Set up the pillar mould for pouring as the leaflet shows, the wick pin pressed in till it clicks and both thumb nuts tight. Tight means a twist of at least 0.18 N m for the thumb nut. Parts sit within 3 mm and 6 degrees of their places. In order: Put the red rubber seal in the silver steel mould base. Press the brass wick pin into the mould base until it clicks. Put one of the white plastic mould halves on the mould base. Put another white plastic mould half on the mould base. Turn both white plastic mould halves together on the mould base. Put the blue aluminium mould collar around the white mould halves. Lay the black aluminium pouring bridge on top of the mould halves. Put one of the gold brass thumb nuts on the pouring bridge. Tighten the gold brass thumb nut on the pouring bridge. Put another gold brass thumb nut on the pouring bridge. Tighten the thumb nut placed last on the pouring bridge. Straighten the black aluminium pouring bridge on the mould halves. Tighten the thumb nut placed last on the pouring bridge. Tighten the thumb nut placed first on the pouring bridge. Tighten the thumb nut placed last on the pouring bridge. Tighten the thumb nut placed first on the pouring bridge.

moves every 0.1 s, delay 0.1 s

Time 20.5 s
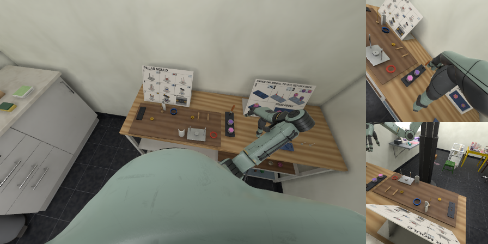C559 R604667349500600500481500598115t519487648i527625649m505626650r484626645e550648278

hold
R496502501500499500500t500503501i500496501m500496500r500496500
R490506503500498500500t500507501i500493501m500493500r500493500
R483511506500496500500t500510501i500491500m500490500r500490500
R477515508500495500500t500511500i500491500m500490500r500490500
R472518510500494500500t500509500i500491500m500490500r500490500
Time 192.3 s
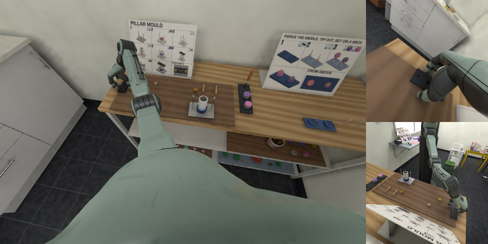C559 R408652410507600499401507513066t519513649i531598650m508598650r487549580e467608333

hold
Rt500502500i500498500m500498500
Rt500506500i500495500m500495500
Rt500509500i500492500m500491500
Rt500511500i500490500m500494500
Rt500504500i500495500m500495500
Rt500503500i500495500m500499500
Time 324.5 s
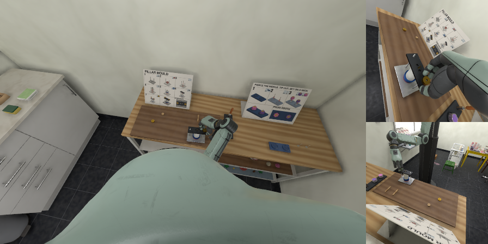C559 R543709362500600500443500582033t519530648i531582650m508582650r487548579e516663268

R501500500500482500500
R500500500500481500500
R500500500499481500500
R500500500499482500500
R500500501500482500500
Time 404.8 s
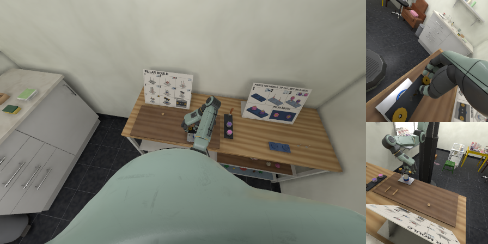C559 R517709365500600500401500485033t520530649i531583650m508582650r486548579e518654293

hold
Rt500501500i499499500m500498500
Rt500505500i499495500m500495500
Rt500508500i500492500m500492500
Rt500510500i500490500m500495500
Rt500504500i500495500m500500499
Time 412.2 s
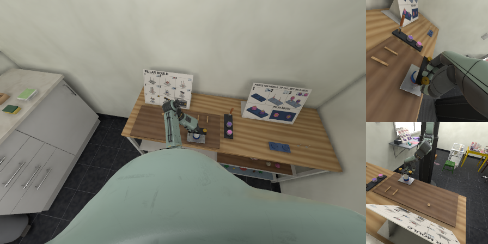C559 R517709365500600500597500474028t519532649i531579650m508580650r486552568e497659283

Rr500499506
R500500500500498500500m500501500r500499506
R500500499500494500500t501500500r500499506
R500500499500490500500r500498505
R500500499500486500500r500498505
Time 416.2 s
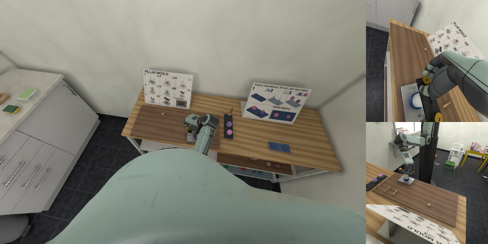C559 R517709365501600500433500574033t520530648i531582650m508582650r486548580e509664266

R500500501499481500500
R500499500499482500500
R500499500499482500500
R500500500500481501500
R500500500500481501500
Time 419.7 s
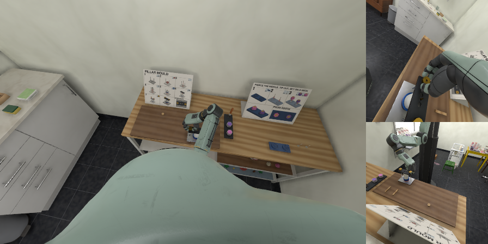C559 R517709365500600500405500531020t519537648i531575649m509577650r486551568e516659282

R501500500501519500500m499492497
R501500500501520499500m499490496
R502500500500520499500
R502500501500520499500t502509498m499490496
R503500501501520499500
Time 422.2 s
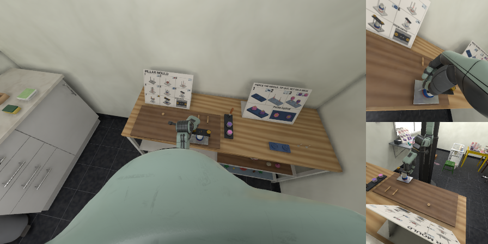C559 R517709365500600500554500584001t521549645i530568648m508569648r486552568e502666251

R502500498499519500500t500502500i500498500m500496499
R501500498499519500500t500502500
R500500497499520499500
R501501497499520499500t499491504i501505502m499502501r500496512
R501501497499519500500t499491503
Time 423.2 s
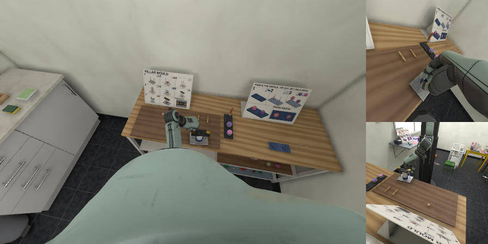C559 R517709365500600501597500526010t520542648i530571650m508572650r486548580e499664266

R500502497498519500500m499498499
R500502497498519500500m499497499
R500502497499520500500
R499502496499518500500
R499501496499516501500m499498500
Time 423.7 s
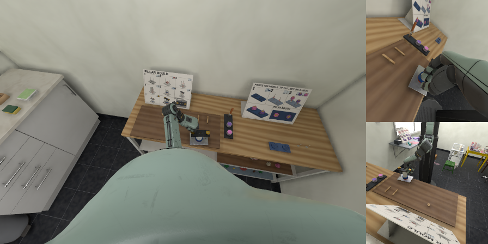C559 R517709365501600501600499490010t520542648i530571650m508571650r486548580e497661277

R499502496499512501500
R498502497499508500500
R498502496498505500500
hold
hold
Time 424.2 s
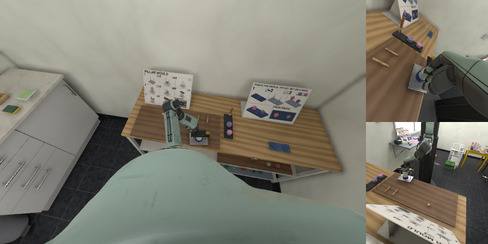C559 R517709365501600500597499474010t520542648i530571650m508571650r486548580e497659283

Rt500497501i500502500m500500499
Rt500494501i500506500m500504500
Rt500491500i500509500m500509500
Rt500491500i500509500m499513500
Rm499514500
Rm499511501
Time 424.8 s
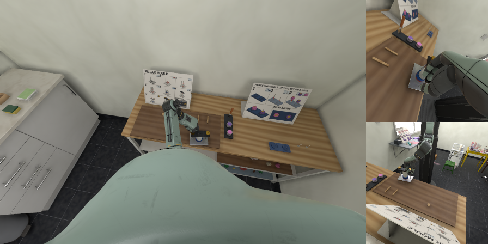C559 R517709365501600500597499474026t520533649i530579650m508577649r486548580e497659284

R500501497m499508501
hold
Rm500500501
R500500499500497501500m500498501
R500500499500494500500m500497501
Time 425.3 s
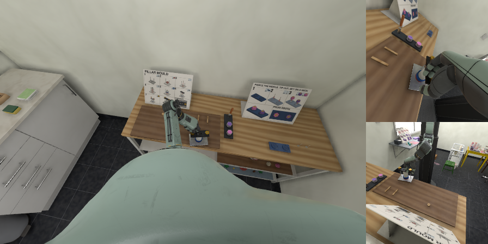C559 R517709365501600500597499474035t519530649i530582650m508587649r486548580e497659284

R500500499500490500500m500497500
R500500499500486500500m500497500
R500501499500483500500m500497500
R499501500500482500500
R499500500500482500500
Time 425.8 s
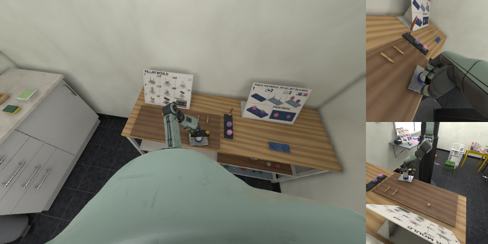C559 R517709364500600499600500496033t519530649i530582650m508583650r486548580e497662277

R500500500500481500500
R500500500501481500500
R500500499501481500500
R500500499500481500500
R500500500500481500500
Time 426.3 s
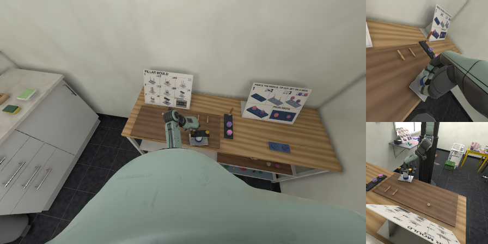C559 R517709364501600499595500532033t519530649i530582650m508582650r486548580e499664266

R500500500501481501500
R500500499501482500500
R500500500501482500500
R500500500500481500500
R501500499500481500500
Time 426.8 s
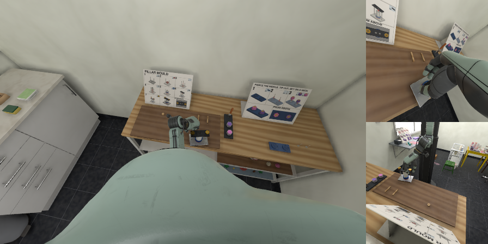C559 R517709365501600500577500564033t519530649i530582650m508582650r486548580e501666257

R501500500501481500500
R500500500500482500500
R500500499500482501500
R501500500500481501500
R501500500500481500500
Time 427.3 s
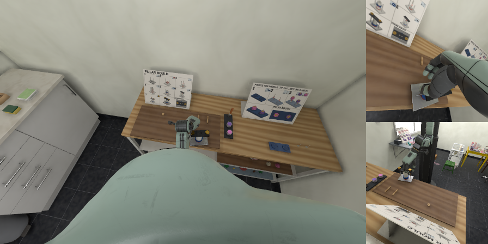C559 R517709365501600499549500587033t519530649i530582650m508582650r486548580e502666251

R500500500501482500500
R500500500501482500500
R500500500500481500500
R500500500500481500500
R501500500500481500500
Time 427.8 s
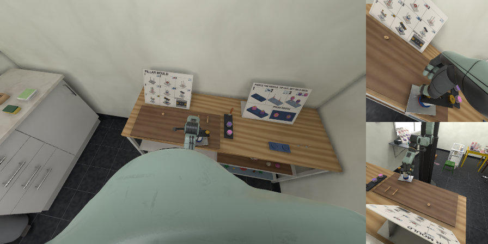C559 R517709365501600500515500599033t521530649i530582650m508582650r486548580e502666250

R502500500500481500500t497500500
R503500500499481500500t495500499
R503500500499481500500t493500499
R504500500500481500500t490500499
R505500501500481500500t488500500
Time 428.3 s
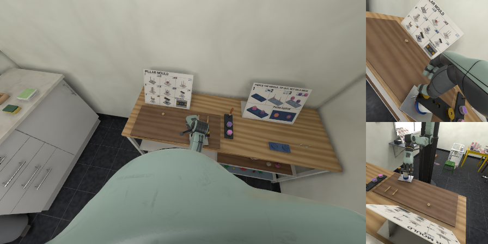C559 R517709365501600500479500598032t527531649i530582650m508582650r486548580e504666254

R506501501500480500500t486499500
R506502502499480500500t484497500
R505501501499480500500t484494500
R505500501500480500500t485492500
R504499501500481500500t487491500
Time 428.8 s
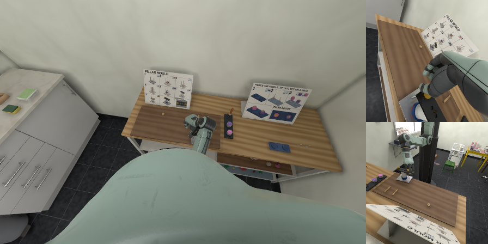C559 R516709364501600500445500584027t522536648i530582650m508582650r486548580e507665262

R503499501499481500500t488490500
R504500502499480500500t489491500
R505500503499480500500t490492500
R505500503499481499500
R504500503499481499500t490492500
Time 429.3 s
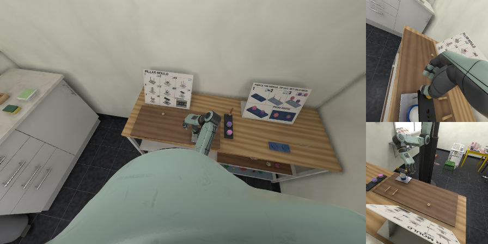C559 R517709365500600501419500558032t518531648i530582650m508582650r486548580e512663272

R503501503500480500500
R502501503500480500500t493497500
R502500503499481500500t493498499
R502500503499481500500t494499499
R502500503499480500500
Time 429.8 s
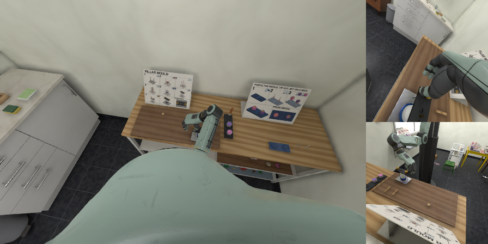C559 R517709365501600501403500526036t518527649i530582650m508582650r486548580e516659282

R501501503500480500500t493500500
R500500503500482500500
R499500504499484500500t492502499
R499501504499487500500t491503499
R499501504500491500500t490504499
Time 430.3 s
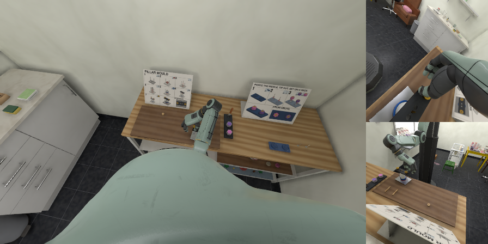C559 R517709365500600500400500493037t521526649i530582650m508582650r486548580e518655292

R499501504500495499500t490505499
Rt489505498
hold
Rt488505498
hold
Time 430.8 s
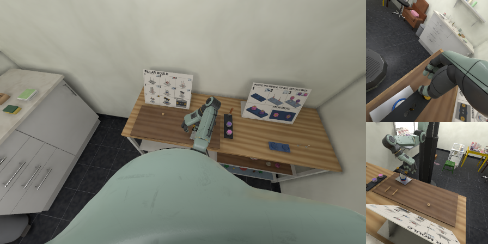C559 R517709364501600500401501486034t522529649i530582650m508582650r486548580e518654294

Rt488503498
Rt493502499i500499500m500498500
Rt499504500i500496500m500495500
R499500503500499500500t500507500i500492500m500494499
Rt500510500i500495500m500494499
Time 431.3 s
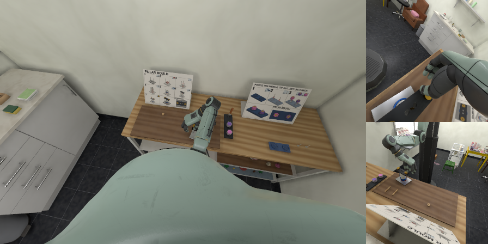C559 R517709365501600500401501485030t519531649i530581650m508580650r486548580e518654294

Rt499505500i500494500m500495500
Rt498505500i500495500m500496500
Rt498502499i500498500m501500500
Rt498508498i500497499m500498499r500501498
Rt500511497i499495498m500495498r500500496
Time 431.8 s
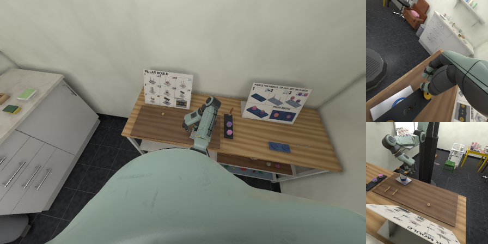C559 R517709365500600501401500485014t520539649i530572650m508573650r486548580e518654294

R499500500500502500500t501512497i499494498m499494498
R500500499500505500500t500495501i500502501m500502501r500500499
R500500499500509500500t499493502i501504501m500503501r500500503
R500500500500513500500t499492502i501504501m500503501
R500500500500516500500t500498501i501501501m500500501
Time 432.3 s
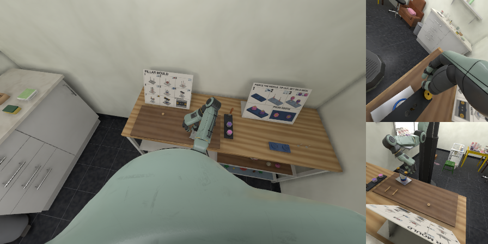C559 R517709365501600500400501492008t520543648i530570650m508571649r486548577e518655291

R500500499500518500500
R500500499500519500500i500499500
R500500500500519500500
R500500500501518500500
R500500500501518500500
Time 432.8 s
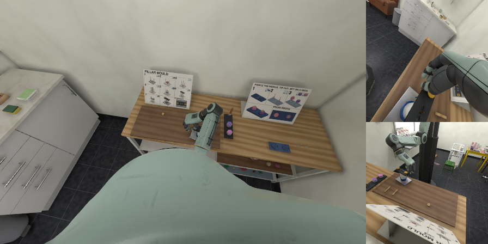C559 R517709365501600500403501526011t520541649i531570650m508571650r486548579e516659283

R500500499500519500500
R500500499500519500500
R500500499501519500500
R500501500501519500500
R500501500500518500500
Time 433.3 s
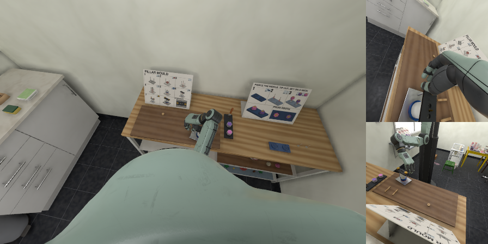C559 R517709365500600500419500559010t520541649i531570650m508571650r486548579e512662272

R500500499500518500500
R499500499501519499500
R499500499501519499500
R499500499500519500500
R500500499500519500500
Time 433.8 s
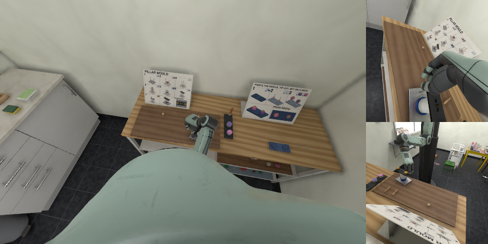C559 R517709365501600500446500584010t520541649i531570650m508571650r486548579e507665262

R500501500501518500500
R499501500501518500500
R499500500500519499500
R499500500500519499500
R500500500500519500500m500498499
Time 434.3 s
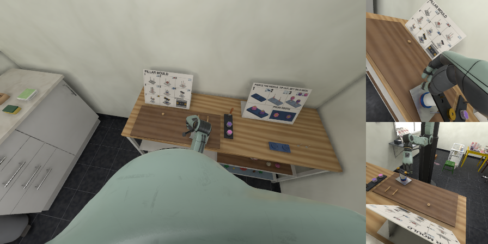C559 R517710365500600500479500598011t520541649i531570650m508572651r486548579e504666254

R501500499500519500500
R502500499500519499500m500496498
R502501499500519499500
R503501499500519500500m499494498
R503501498500519500500m498492497
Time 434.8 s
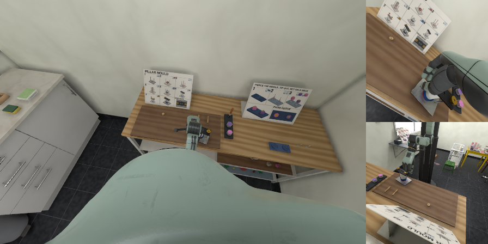C559 R517709365500600500515500599012t520541649i531570650m510575651r486548579e503666250

R503501498500519499500
R504501498499520499500m498492497
R504501498499520500500
R504502498499520500500m499500500
R502503499499520500500m499503501
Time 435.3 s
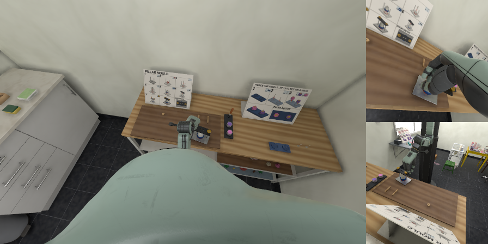C559 R517709365500600501549499587007t520541649i531570650m508564647r486548579e502666251

R501503500499520500500m500505502
R500503500498519500500m500506503
R500503500498519500500m500507504
R501503499499519500500m500508504
R501503499499519501500m501508503
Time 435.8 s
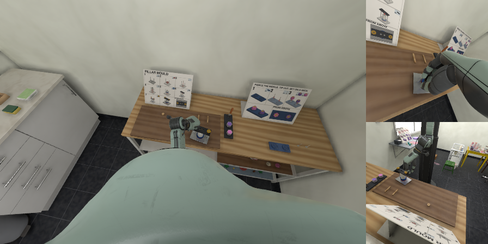C559 R517709365501600501578499563008t520541649i531570650m507566648r486548579e501666257

R501504499498519501500m501507503
R500504499498519501500m501506502
R500504499498519501500m500505502
R500504499499519501500
R501502500499519500500
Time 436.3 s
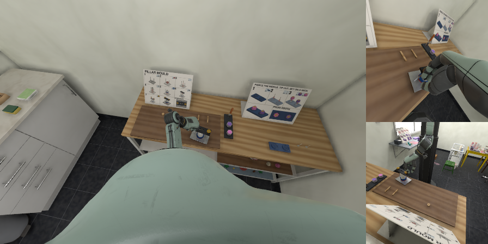C559 R517709365501600501595499531011t520541649i531570650m508573651r486548579e499664266

R501501500499519500500m500498499
R501501500499519501500i500504501m500496498
R501501499499519501500
R501501499499518501500i500506501
R501501500499517500500i501506502
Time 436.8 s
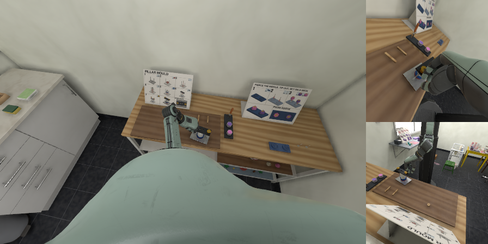C559 R517709365501600501600499495009t520541649i530567649m508572650r486548579e498662276

R501501500498513500500i501507502
R501500500499509501500
R502501499499505501500i501507502
Ri502507502
Ri502508502
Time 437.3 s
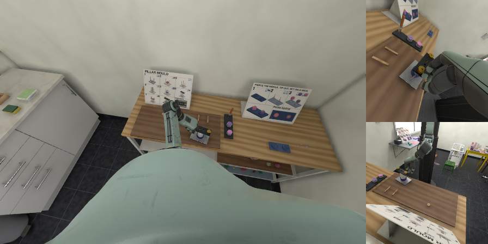C559 R517709364501600500597499474010t520541649i530569649m508571650r486548579e497659283

hold
R501501501
Rt500499500i501509502
Rt500496500i501513502m500504500
Rt500493500i501517501m500507500
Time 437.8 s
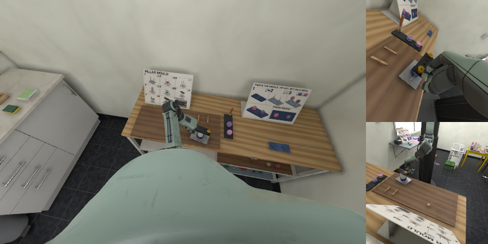C559 R517709364501600500597499474010t520541649i530570650m508571650r486548579e497659283

Rt500490500i501521501m500510500
Ri502521501
Ri502516500
hold
R500500501500498501500i501502500
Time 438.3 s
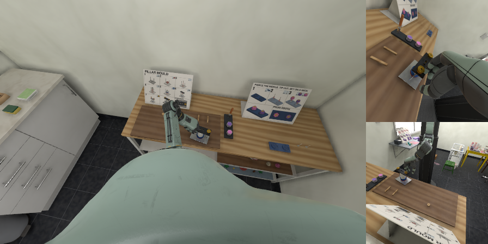C559 R517709364501600500596499474037t520531649i531592650m508582650r486548579e497659283

R500499501500495501500i501498500
R500499501500490500500i501495500
R500500502500486500500i501493500
R500500503500483500500i501491500
R499500504500481501500i501489500
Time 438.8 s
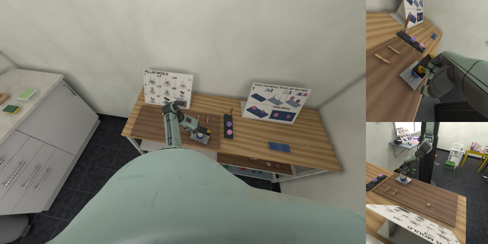C559 R517709364501600500599499485038t520530649i531593650m508582650r486548579e497661280

R498501504500479501500i501489499
R498501504500479500500i501490499
R498501504500479500500i501492499
R498501504500478501500
R498501503501478501500
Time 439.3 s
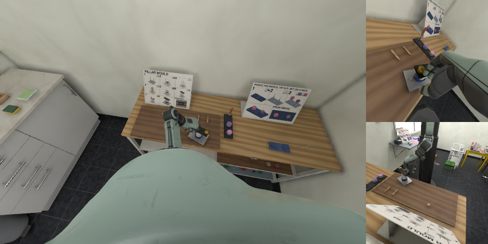C559 R518709364501600499598499520033t520530649i530582650m508582650r486548579e499664270

R498501503501479501500
R498500504500479500500i502501500
R498500504500479500500i503504501
R498500504500479501500i503507501
R499501503500480501500i503510502
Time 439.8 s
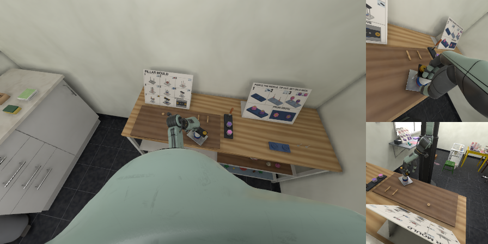C559 R517709364501600499584499555029t520530649i530573648m508582650r486548579e501665259

R500502503500480500500i502511502
R501502502500480500500i502513503
R501502501500480500500i502514503
R500502502500480501500i501514503m501502501
R500502504500480501500i501513502
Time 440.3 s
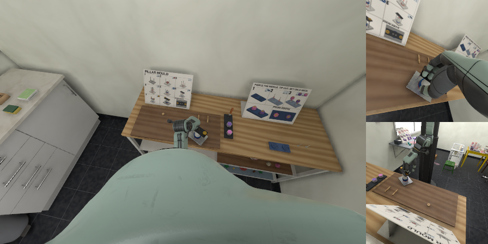C559 R517709364501600500559499581030t520530649i531578649m507580649r486548579e502666252

R500502505500479500500i500512501m502504501
R500503505499479500500i500511501m502507502
R500503504499480501500m502510503
R500503504500480501500m502513505
R499503504500479501500i500501500m502516505
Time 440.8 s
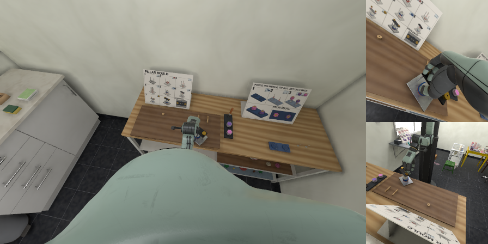C559 R518709364501600500526500597032t520530649i532589651m508573646r486548579e502666250

R499504504499479501500i499494499m502518506
R499504505499480500500i499492499m502520506
R500504504499480500500i499493499m501522506
R501505504499480501500m501524507
R502505504499480501500m500522506
